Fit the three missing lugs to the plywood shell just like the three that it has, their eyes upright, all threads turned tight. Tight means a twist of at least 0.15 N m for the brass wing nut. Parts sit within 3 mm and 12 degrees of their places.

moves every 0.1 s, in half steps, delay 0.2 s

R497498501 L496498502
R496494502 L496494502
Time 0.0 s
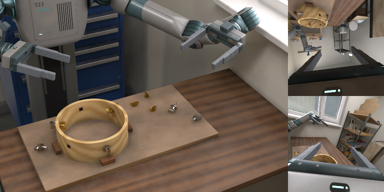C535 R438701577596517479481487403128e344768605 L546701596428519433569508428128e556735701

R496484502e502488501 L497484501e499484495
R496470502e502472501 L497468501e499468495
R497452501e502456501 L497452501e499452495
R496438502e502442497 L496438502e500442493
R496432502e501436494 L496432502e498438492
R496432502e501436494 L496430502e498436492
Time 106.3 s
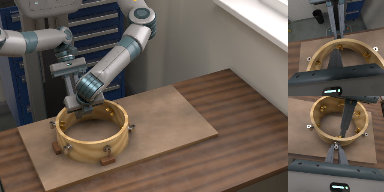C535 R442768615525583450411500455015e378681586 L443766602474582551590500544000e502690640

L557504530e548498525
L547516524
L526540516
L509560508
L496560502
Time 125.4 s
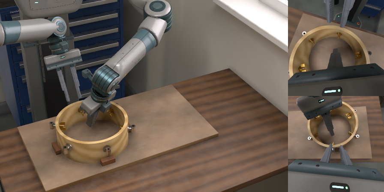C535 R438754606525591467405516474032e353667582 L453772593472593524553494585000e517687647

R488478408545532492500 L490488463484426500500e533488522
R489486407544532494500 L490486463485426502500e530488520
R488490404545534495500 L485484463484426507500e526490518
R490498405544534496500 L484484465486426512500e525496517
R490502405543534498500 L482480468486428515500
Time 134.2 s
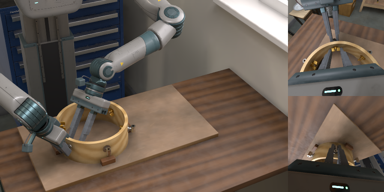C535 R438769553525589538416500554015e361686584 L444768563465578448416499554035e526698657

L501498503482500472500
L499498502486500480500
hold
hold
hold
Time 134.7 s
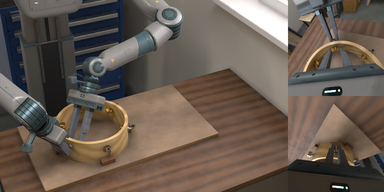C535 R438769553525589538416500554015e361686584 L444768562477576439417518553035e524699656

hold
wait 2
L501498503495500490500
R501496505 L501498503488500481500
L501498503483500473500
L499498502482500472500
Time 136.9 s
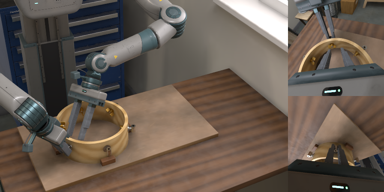C535 R438769553525589538416500554015e361686584 L442766569468578446416503554010e528698659

L485498486
L488506488
L492512493
L497520498
L499524502
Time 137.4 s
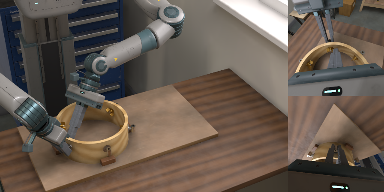C535 R438769553525589538416500554015e361686584 L439766566466578447416500554000e526698657

L500528504
L500536504
L502540504
L506538501
L507536500
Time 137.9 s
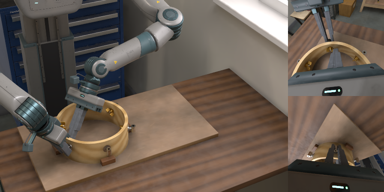C535 R438769553524589538416500554015e361686584 L439769566466577445416501554000e525701657

L512532496503500499500
L517512492
L522510490
L526510488
L526510488
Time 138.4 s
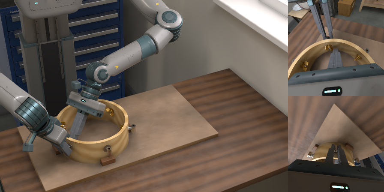C535 R438769553525589538416500554015e361687584 L440773566464577447417500555000e525703658

L523508488
hold
hold
hold
hold
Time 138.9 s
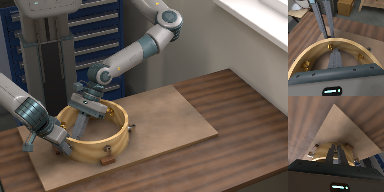C535 R438769553525589538416500555015e361687584 L441774565464577447417499555000e525702658

L523504488
L528504484e499488495
L534504483e500486496
L535502481e500488496
L534502483
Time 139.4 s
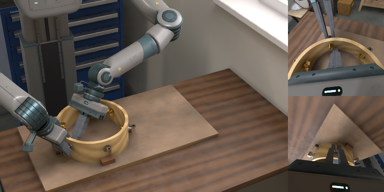C535 R438769553525589538416500555015e361686584 L442774564464577448417499556000e525701658

hold
hold
L527500486
hold
hold
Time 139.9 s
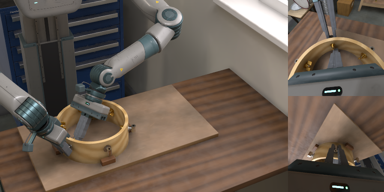C535 R438769553525589538416500555015e362686584 L443774564463577448417499556000e525700658

hold
hold
L515490490
L516484489
L516480489
R498498508 L513476489
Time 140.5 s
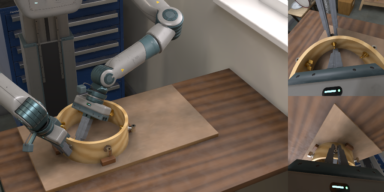C535 R438769553525589538416500554015e361686584 L444775563465578448417499556000e525700658

L512474491
L511472490
hold
hold
hold
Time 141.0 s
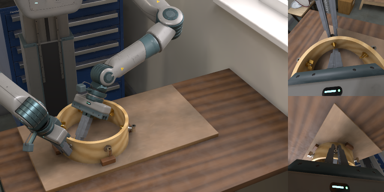C535 R439768553525589538416500555015e361686584 L444774564465579449417499555000e526699657

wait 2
L505490491
L500498496
L497504498
L495508501
L499506509
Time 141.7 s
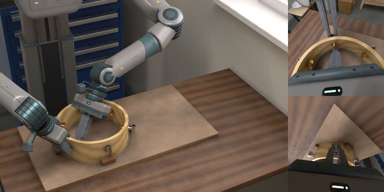C535 R438768553525589538416501555015e361686584 L444774564466578448416499555000e525700658

L506502518
L513494524
L519484526
L520464517
L518444504
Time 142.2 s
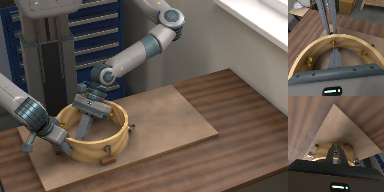C535 R438769553525589538416500555015e361686584 L446775566466578447416500554000e528702660

L516434493
L512436488e509454489
L505454491e503464488
L502474497
hold
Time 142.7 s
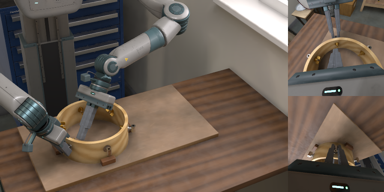C535 R438769553525589538416500555015e361686584 L449764565466577447416500554000e531694660

hold
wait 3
L500500496
L500500488
L496500484
L490500482
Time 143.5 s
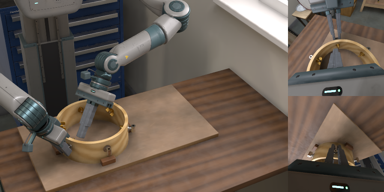C535 R438769553525589538416500555015e361686584 L449763564466578447416500554000e531693659

L486498489
L483498497
L482498506
L481500512
L482502515
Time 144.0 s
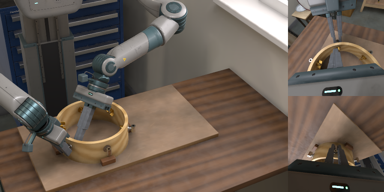C535 R438769553525589538416500555015e360686584 L446763562466578447416500554000e528694657

L478506517
L476512516
L476516516
L478516517
hold
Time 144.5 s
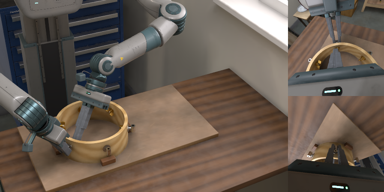C535 R438769553524589538416500554015e360686584 L446763562468577445415502552000e528695657

L479516515
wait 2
L488508509
L495502504
L499498502
L499496502
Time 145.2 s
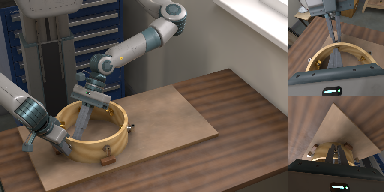C535 R438769553524589538416500554015e360686584 L446763562468577445415502552000e528695657

L492496505
L484496511
L479496515
L472498518
L470498522
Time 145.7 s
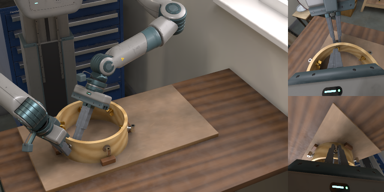C535 R438769553524589539416500554015e360686584 L446763562467578446415501553000e528695657

L468500522
hold
hold
hold
hold
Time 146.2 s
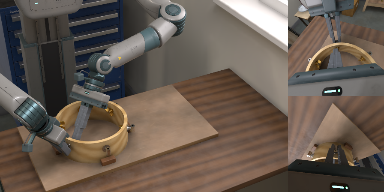C535 R437769553524589539416499554015e360686584 L445763562469577445414503551000e527696657

hold
L482500515
L493498508
L504498500
L515496495e505482499
L522496506
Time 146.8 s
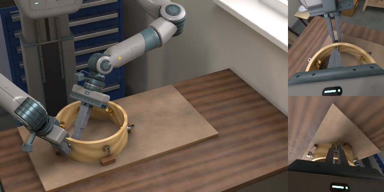C535 R437769553524589539416499554015e360686584 L445763562468577445415502553000e527695657

L525498520
L517504529499502495500
L503508530493500489534
L492512525490500485500
L484512518489500484500
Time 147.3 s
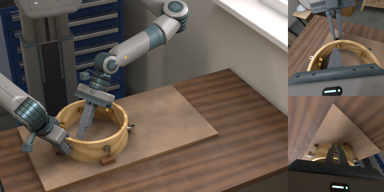C535 R438769553525589538416500554015e361686584 L449764565468578446416503554000e530694659

L487506511
L492502505495500492500
hold
hold
hold
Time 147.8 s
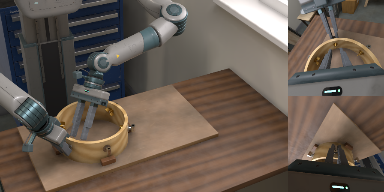C535 R438769553525589538416500554015e361686584 L446765567474577442417512554034e529697659

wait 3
L494498494499500502486
L488498486499500502484
L484498481
L484496481
L489496487
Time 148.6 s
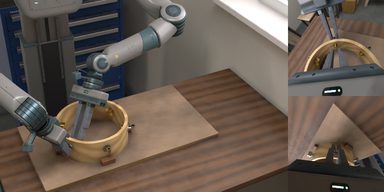C535 R438769553525589538416500554015e361686584 L445766565473577442417512554018e527697658

hold
hold
hold
L501498503500500500482
hold
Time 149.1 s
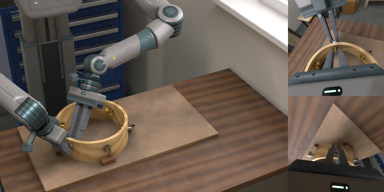C535 R438769553525589538416500554015e361686584 L444765563473577442416512554018e525697656

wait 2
L501498503499500497500
L500500504493500489500
L500500504484500476500
L500500504479500466500e474510484
L497500505476502462500
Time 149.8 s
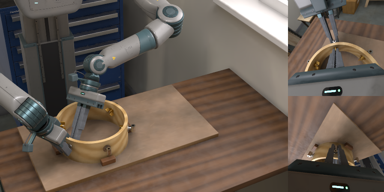C535 R438769553525589538416500554015e361686584 L444765563476577440417515553002e525698656

L497500505483502471500
hold
hold
hold
hold
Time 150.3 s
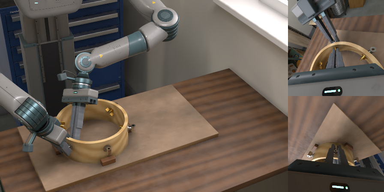C535 R438769553525589538416500554015e361686584 L444765563490572431421537550004e521699654

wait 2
L497500505492502486500
L497500505485500475500
L497500505485500475500
hold
L495500504497502493500
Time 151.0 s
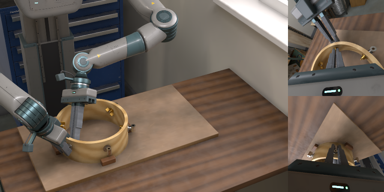C535 R438769553525589538416500554015e361686584 L444765563496569428424545547004e518701652

L497500505
hold
hold
hold
R499496502 L497500505498502499516
R497496501500500500512
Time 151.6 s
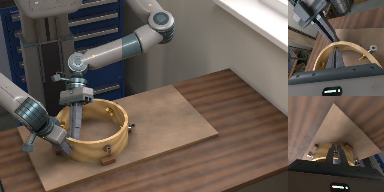C535 R438769553525589538416500554015e361686584 L444765563499567426426549546004e518701652

R498496499
L501498503500500500500
R499496502 L505498510502500504500
R499496502 L512498519506500506500
L517498527506500509500
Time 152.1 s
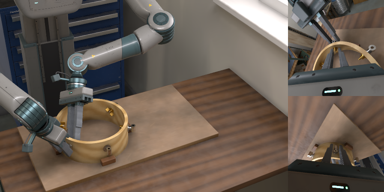C535 R438768553525589539416500554027e361686584 L443766563498567426427550547020e518701652

L518494528506500509480e530488516
R499492502 L516484524505494510500e522488511
R497486498 L514472520509486512500e513480501
R492474493 L511462516514470516500
R490464489500500500533 L512456514518454520500
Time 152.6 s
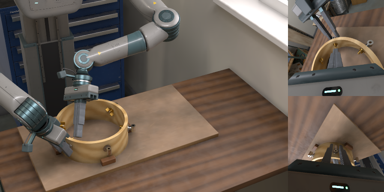C535 R438767552525589539416500554027e361686584 L447764568496570429422542547000e523699655

R488448486 L512454514520442524500
R489434484 L517454515522434525500
R492420483 L521454515520430524500e462488470
R495414485 L520454517520428521500e459486468
R497412489 L522454518515426518500
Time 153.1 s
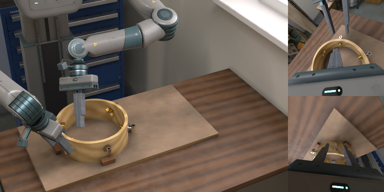C535 R436757549525589539416500554060e360680583 L450755570509580440404523517000e518698651

R499412495 L524454519513426517500
R496412500 L528456519509424512500
R495416504 L530458520505422510500e456492473
R492426505 L530462523503422507500e460466469
R492444505 L532464524500422504500e469438467
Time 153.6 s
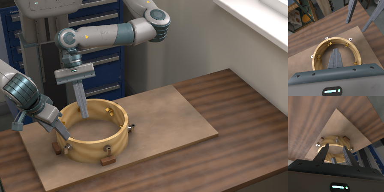C535 R435740547525589538416500554060e359671582 L455746574526586457406512467000e510696645

R495464504 L537468525497422501500e476416467
L541476525496422500500e477410469
R500492504 L543488521492424498500e473414472
L544500520490424494500e469418474
L541516513486424492500e457434474
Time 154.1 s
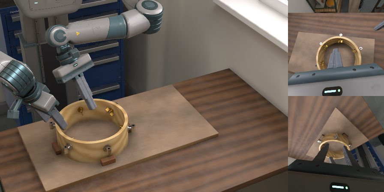C535 R434733547525589539416500554060e357667582 L462741578544586475437510423000e505681639

L534528509484424488500e440444471
L531540503481428486500e432460473
L529554499479436485500e432492477
L536578494484454488500e453532488
L540600492e477562500
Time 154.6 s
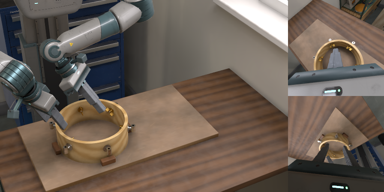C535 R434733547525589539416500554060e357667582 L469747579560580493484503401000e494670634

L539598493e494564506
L531574495
L518542501
hold
L501504503
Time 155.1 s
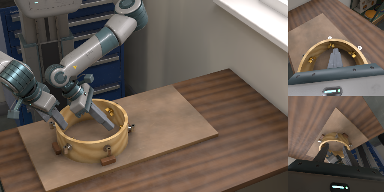C535 R434733547525589539416500554060e357667582 L476765578563578497496500400000e491680634

hold
hold
hold
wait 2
R501496505
R503496507 L502496504
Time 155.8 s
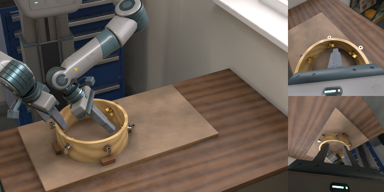C535 R434733547525589539416500554060e357667582 L476765577563578497495500400000e491681634

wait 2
L502498504
hold
R500498504
hold
L505498503
L516500505
L524500503
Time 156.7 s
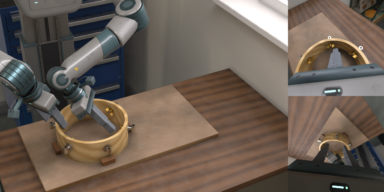C535 R434733547525589539416500554060e357667582 L476765578563578497495500400000e492681634

L528500503
L525500501
L518500501
L510502499
L504506500
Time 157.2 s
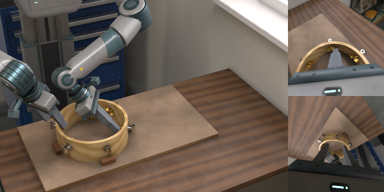C535 R434733547525589539416500554060e357667582 L481766578563578497495500400000e495681635

L502510501
L502514501
L502516501
L501518503
hold
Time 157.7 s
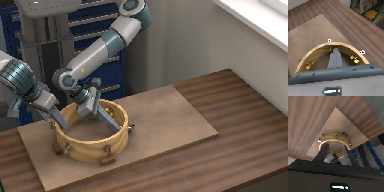C535 R434732547525589539416500554060e357667582 L481767577563577497495500400000e494682635

L501514503
L501512503501500503500
hold
hold
hold
